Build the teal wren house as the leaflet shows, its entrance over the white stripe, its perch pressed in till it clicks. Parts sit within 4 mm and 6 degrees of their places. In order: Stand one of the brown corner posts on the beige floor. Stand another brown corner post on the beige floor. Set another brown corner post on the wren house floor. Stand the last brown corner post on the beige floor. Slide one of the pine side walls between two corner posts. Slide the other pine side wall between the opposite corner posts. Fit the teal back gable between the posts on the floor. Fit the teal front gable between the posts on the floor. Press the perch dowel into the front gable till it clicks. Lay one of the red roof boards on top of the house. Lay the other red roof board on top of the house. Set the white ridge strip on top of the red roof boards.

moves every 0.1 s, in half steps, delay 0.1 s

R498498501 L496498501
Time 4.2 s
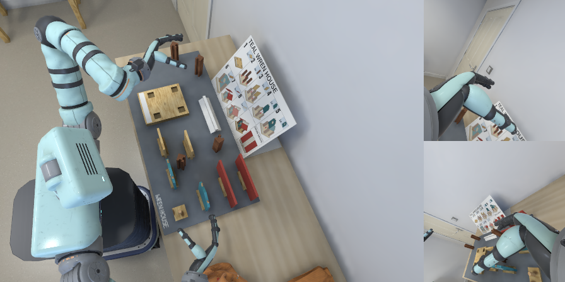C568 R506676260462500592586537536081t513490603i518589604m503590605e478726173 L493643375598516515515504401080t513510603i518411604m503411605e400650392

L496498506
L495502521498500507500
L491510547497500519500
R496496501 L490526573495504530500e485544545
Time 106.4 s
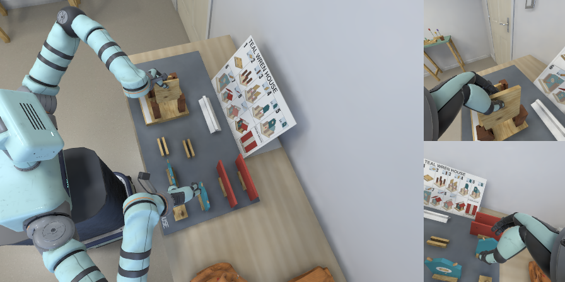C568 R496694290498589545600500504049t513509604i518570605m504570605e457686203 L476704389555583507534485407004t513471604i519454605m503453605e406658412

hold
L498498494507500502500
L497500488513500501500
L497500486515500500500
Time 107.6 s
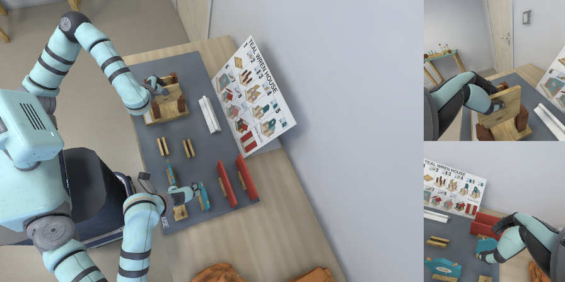C568 R496694290498589545600500504049t513509604i518570605m504570605e457686203 L476706385554581522535503406004t513471604i519454605m503453605e411654403

L497538499
L498546501
L498554501e523524497
L496558501e522522496
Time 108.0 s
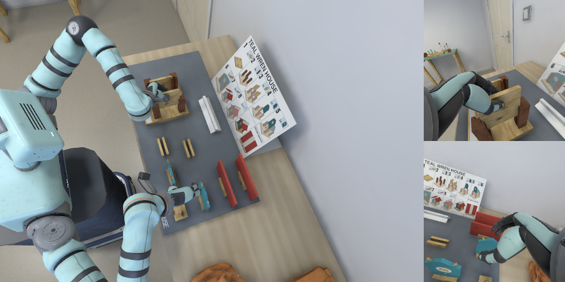C568 R496694290498589545600500504049t513509604i518570605m504570605e457686203 L477716384554581523535503406004t513471604i519454605m503453605e415658404

L496552501
L496542501
L496532501
L498518501
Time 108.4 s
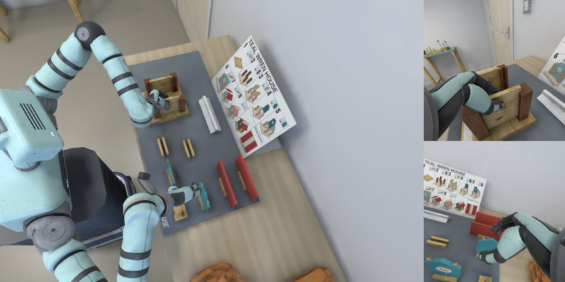C568 R496694290498589545600500504049t513509604i518570605m504570605e457686203 L476727384554581523535503406004t513471604i519454605m503453605e419663403

L498506501
hold
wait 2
Lt500495498i499503499m500502499
Lt500501500i500501500m500501500
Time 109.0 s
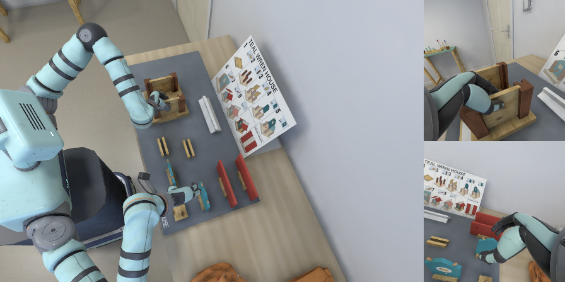C568 R496694290498589545600500504049t513509604i518570605m504570605e457686203 L476729384554581523535503406005t513471604i518453605m503453605e420664403

Li500499500m500499500
Lt500501500i500498500m500498500
Lt500501500i500497500m500497500
Lt500502500i500497500m500497500
Lt500505500i500494500m500494500
Lt500503500
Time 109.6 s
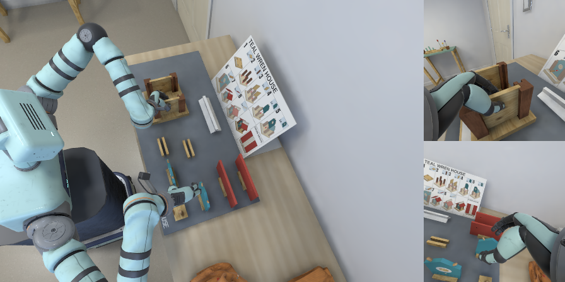C568 R496694290498589545600500504049t513509604i518570605m504570605e457686203 L477729384554581523535503406009t513473604i518451606m503451605e420664403

hold
hold
Li499499500
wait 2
R511510496502494499500t500504500i500498500m500499500 L488484496t500501500i500499500m500499500
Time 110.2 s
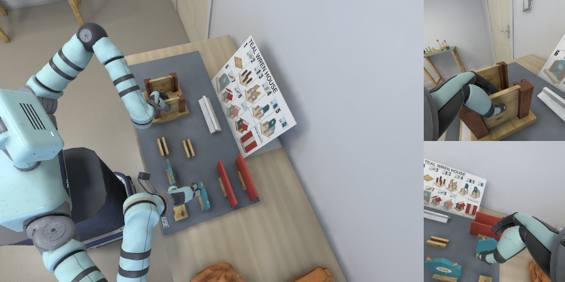C568 R496694290498589545600500504049t513509604i518570605m504570605e457686203 L477729384554581523535503406018t513476604i518445606m503445605e420664403

R530526490503488501500t500510500i500494500m500497500 L476468494t499502500i500498500m500498500
R547542483504482500500t500505500i500495500m500495500 L473456496500510500500
R559554481504476500500t500508499i500495499 L472454500501522502500
R563554479504474500500t501519496i500487498m500492499 L475460508501528504500t500501500
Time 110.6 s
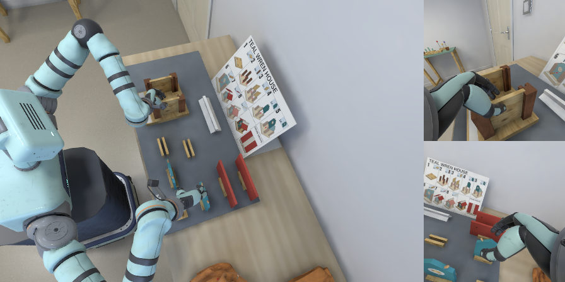C568 R502700288494588546599501513039t513515605i518565605m504567605e456690200 L473724383555581521532503405021t513478604i518444606m503444605e416660404

R557550482504478500500t500502500i500496500m500496500 L482466514500532506500
R542538488504484499500t500501500i500498500 L485470517500534506500
R527524492502490499500t499493501i500503501m500499500 L487472516501534504500
R511510496502494499500t500496501 L486470514501534504500
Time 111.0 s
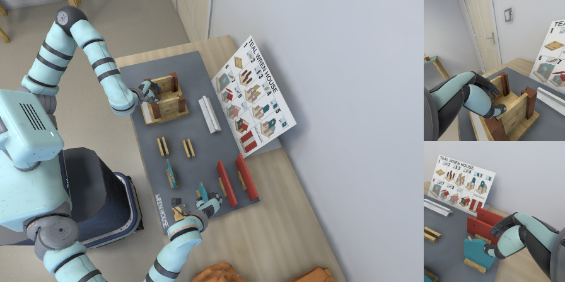C568 R515711284485587547596500530025t513523604i518559605m504562605e456697199 L469716385555583508508504400022t512479604i517443606m503443605e404657412

L486470514500534504500
L486472514500532504500
L486472514500534504500
R498498501 L488472513500534504500
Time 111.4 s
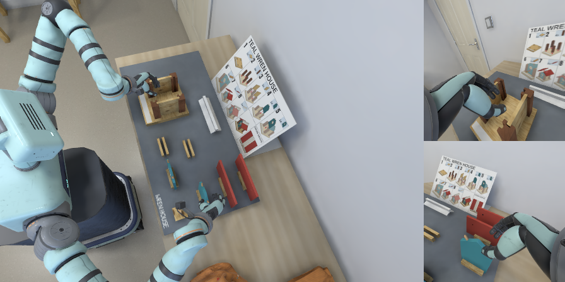C568 R517713283484586548595500532029t513519605i518560605m504561605e457698199 L466710388553585494482505402023t513479604i517443606m503443605e391658421

L489472515499534503500
L489474515500534504500
L486474514501534504500
L488472513500534504500
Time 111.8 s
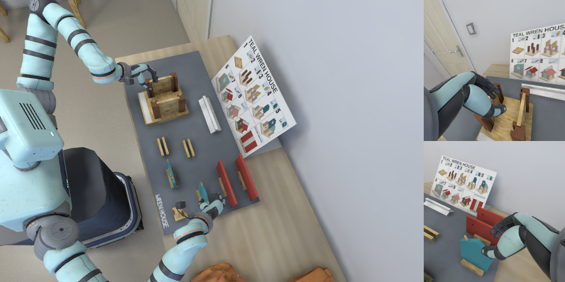C568 R517713283484586548595500532029t513519605i518560605m504561605e457698199 L464705390546587481456504410023t513479604i517443606m503443605e379663428

L488470513500534504500
L488472513500534504500
L488472513500532504500
L489474511501530502500
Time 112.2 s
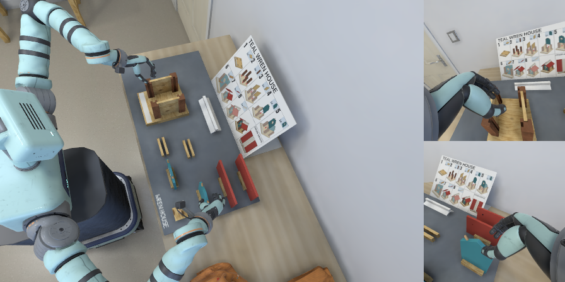C568 R517713283484586548595500532029t513519605i518560605m504561605e457698199 L461699393536588470434502425023t513479604i517443606m503443605e369668432

L490476508501526502500
L492480507499518503500
L495486504499512503500
L496494501500506500500
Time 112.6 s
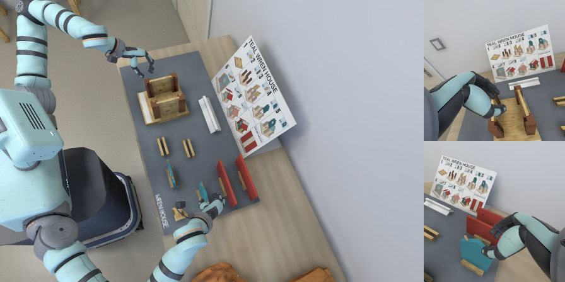C568 R517713283484586548595500532029t513519605i518560605m504561605e457698199 L459695395528589464421500439023t513479604i517443606m503443605e364670433

hold
L497496499
hold
hold
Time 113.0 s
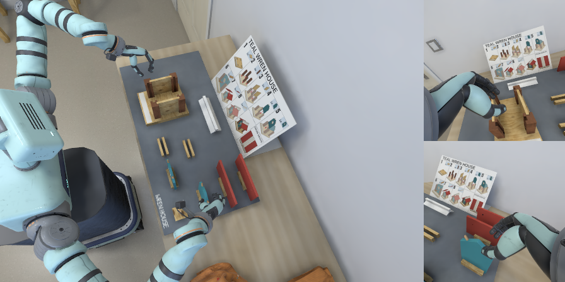C568 R517713283484586548595500532029t513519605i518560605m504561605e457698199 L459694395527589463419500441023t513479604i517443606m503443605e364671433

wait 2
R499498496
hold
R497496499
hold
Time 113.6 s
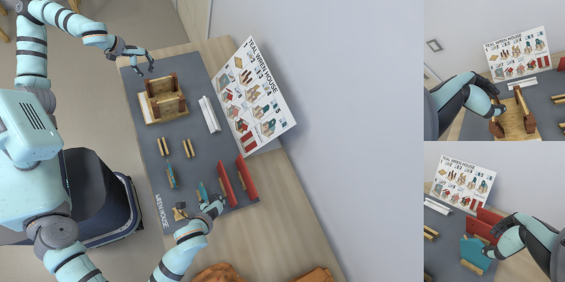C568 R517713283484586548595500532029t513519605i518560605m504561605e457698199 L459694395527589463419500441023t513479604i517443606m503443605e364671433

hold
R495512509
R490526517497500499500t500502500i500498500m500498500
R490530519t500504499m500499500
R490528519t500508498i500496499m500498499
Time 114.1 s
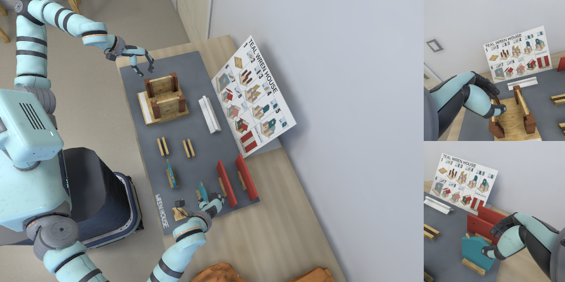C568 R516716285484587547595500532029t513519605i518560605m504560605e457699200 L459694395527589463419500441023t513479604i517443606m503443605e364671433

R491526516t499500500i500499500m500499500
R492522512t500502500i500499500
R496510506t501505499i500497499m500498500
Rt500499500i500501500m500501500
